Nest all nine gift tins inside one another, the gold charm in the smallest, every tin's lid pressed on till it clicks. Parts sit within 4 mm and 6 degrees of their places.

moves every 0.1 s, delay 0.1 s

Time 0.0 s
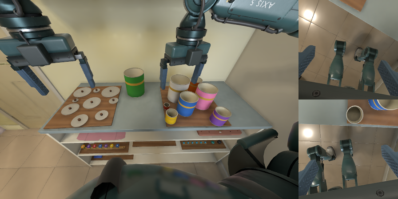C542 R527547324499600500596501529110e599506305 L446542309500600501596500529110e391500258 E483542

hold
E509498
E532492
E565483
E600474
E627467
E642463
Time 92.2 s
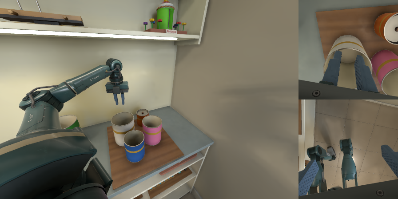C527 R595554256500600501576501435110e618512185 L460572378500600506599500511025e409543325 E541527

B500500511
B500500523
B500500536
B500500548
B500500558
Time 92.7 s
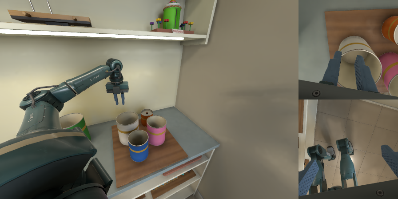C527 R595554256500600501576501435110e619512187 L460572378500600506599500511025e408543324 E541527

B499500567
B499500573
L499500500 B500501577
B500501580
B500500580
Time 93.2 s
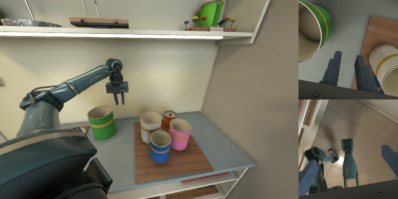C527 R595554256500600501576501435110e619512186 L460572378500600506599500511025e409543326 E541527

B499500579
B499500575
B500500569
B500500561
B500500552
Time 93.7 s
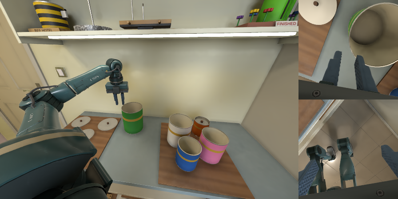C527 R595553256500600501576500435110e619512185 L460572378500600506599499511025e409543325 E541527

B500500541
B500500529
B500500516
hold
hold
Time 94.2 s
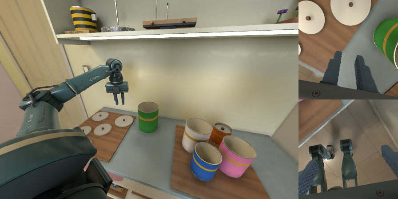C527 R595554256500600501576500435110e618512185 L460572378500600506599499511025e409543325 E541527

hold
hold
hold
L495504496
L488509492
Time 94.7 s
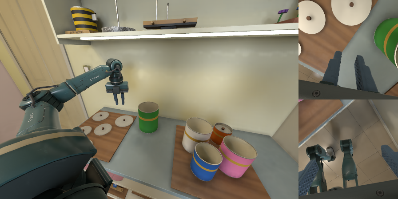C527 R595554256500600501576501435110e618512185 L459572378500600506599500511025e409543325 E541527

L476516485501499500500
L467521479501498500500
L461524475501497500500
L459524475502497500500
L459525476502497500500e473502453
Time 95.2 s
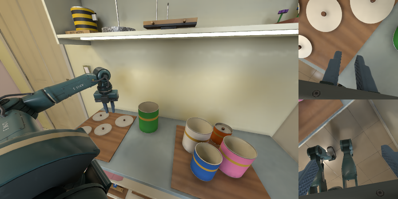C527 R595553256500600501576501435110e619512185 L446580370499600507599500513025e398544312 E541527

L459526475502497500500e477503453
L460527476502497500500e481503453
L460528476502496501500e485501454
L460529476502496501500e488501455
L462530477502497500500e492502457
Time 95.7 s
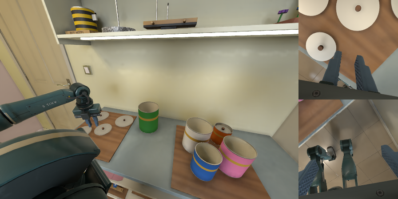C527 R595554256500600501576501435110e618512185 L423596356498599512598500520025e387544287 E541527

L466530479502498500500e495502463
Re501501500 L471529482501498501500e498504470
L482524489501498501500
L492519495
L498511499
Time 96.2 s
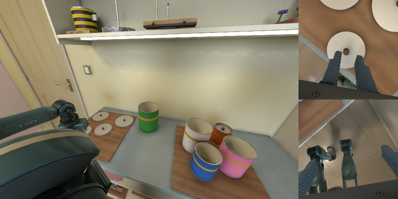C527 R595553256500600501576501435110e619512186 L409609348497599514597500523025e384546270 E541527

hold
hold
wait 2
L500505500
L501511500
L500518500
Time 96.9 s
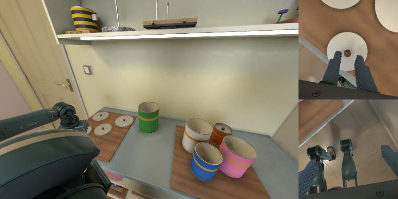C527 R595554256500600501576501435110e619512186 L409613348497599514597500524025e384546270 E541527

L500522500500500500496e500506502
L500520500
L501514500
L500507500
hold
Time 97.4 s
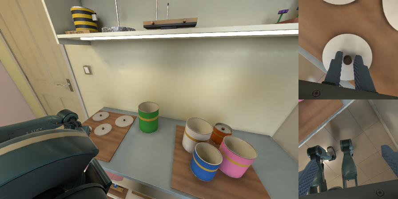C527 R595554256500600501576501435110e619512185 L409621348497599514597500524021e384548272 E541527

hold
L500500500500500500480
hold
hold
hold
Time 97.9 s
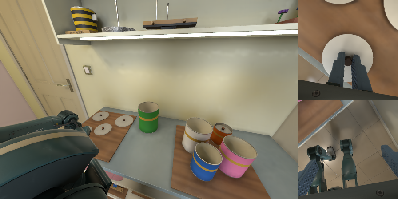C527 R595554256500600501576501435110e619512185 L409622348497599514597500524013e384548272 E541527

hold
hold
L500494500
L501487499500501500500
L506480497500503500500
